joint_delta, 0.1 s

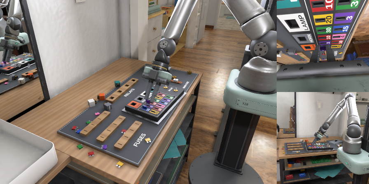R joints 115 43 47 131 16 7 -90, 265 -377 69, 55 -6 -84, 9 100 -2, 17. Torso joints 481. Base. Camera 948 -71 521, -77 -41 -49, -47 88 0

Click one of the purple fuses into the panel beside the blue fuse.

R512512508502498495495483 B500500500
